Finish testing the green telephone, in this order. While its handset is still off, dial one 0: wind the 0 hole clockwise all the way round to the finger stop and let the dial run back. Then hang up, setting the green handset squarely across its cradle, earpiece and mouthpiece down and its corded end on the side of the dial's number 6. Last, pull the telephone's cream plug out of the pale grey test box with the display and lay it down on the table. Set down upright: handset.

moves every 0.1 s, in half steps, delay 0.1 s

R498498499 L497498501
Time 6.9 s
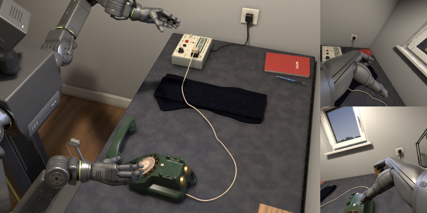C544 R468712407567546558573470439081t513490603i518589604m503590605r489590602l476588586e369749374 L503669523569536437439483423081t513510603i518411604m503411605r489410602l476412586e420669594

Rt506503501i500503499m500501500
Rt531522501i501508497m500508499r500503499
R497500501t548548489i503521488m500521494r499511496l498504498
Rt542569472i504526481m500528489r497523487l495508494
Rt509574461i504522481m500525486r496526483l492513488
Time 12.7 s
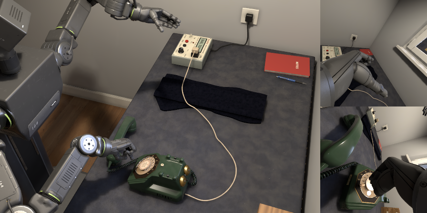C544 R465753443549585481561482578000t518537568i514541605m505536563r492534555l482532550e394725367 L503669523569536437439483423081t513510603i518411604m503411605r489410602l476412586e420669594

R506526494e501494498
R512534495e503496499
R516536495
R518528496
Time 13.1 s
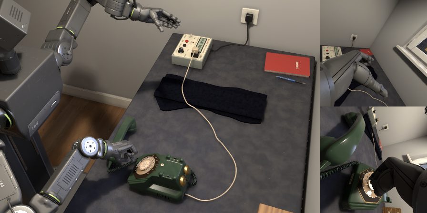C544 R466757442549585481561482577000t518537568i514541605m505536563r492534555l482532550e394724367 L503669523569536437439483423081t513510603i518411604m503411605r489410602l476412586e420669594

R517520498
R513512498
R508510498
R505510498
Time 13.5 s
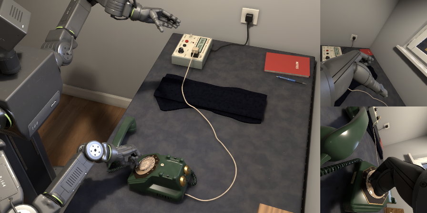C544 R469761442549585481561482577000t518537568i514541605m505536563r492534555l482532550e395725368 L503669523569536437439483423081t513510603i518411604m503411605r489410602l476412586e420669594

R504508497
R501506498
hold
hold
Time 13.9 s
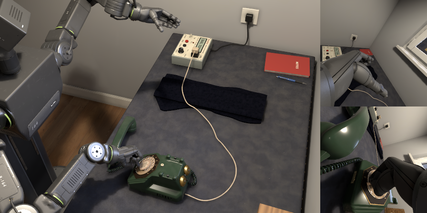C544 R470762442550585481560482578000t518537568i515540604m505536563r492534555l482532550e395726368 L503669523569536437439483423081t513510603i518411604m503411605r489410602l476412586e420669594

R501502503
R502498508
R506496515
R510494519
R515492522e529490514
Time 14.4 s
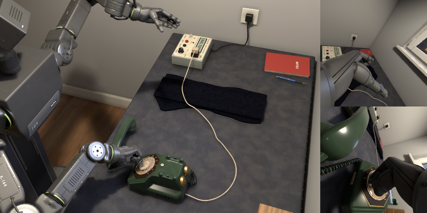C544 R470761443549585481561482577000t518537568i515539604m505536563r492534555l482532550e396726369 L503669523569536437439483423081t513510603i518411604m503411605r489410602l476412586e420669594

R522488521i500502501e537478516
R528484515e536472513
R534480509e533470511
R534478500i499503501e527468508
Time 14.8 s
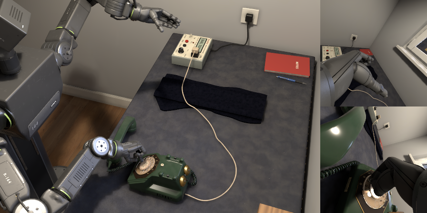C544 R474760446549585481561482578000t518537568i515539604m505536563r492534555l482532550e402722372 L503669523569536437439483423081t513510603i518411604m503411605r489410602l476412586e420669594

R532478492e522458501
R529478484e515460497
R524478477e507464492
R519480469e501462489
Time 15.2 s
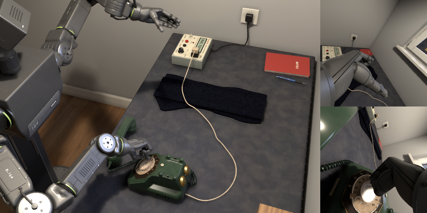C544 R480756445549585481561482578000t518537568i514541605m505536563r492534555l482532550e405716372 L503669523569536437439483423081t513510603i518411604m503411605r489410602l476412586e420669594

R513482464e495456484
R506486460e488460480
R500488459
R491494458
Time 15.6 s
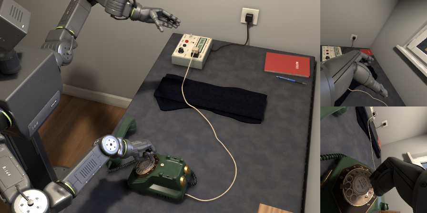C544 R482754441549585481561482578000t518537568i514542605m505536563r492534555l482532550e404711369 L503669523569536437439483423081t513510603i518411604m503411605r489410602l476412586e420668594

R484500462i500499500
R476504464
R472508469i500497499
R467514477i500497499
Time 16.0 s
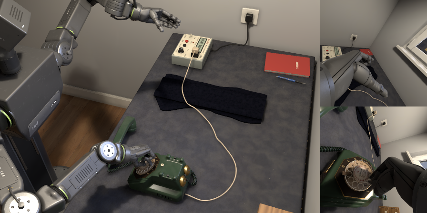C544 R480753434550585481561482577000t518537568i514544606m505536563r492534555l482532550e400709366 L503669523569536437439483423081t513510603i518411604m503411605r489410602l476412586e420669594

R464518483
R463520493i500497499
R463522500i500497499
R465522510
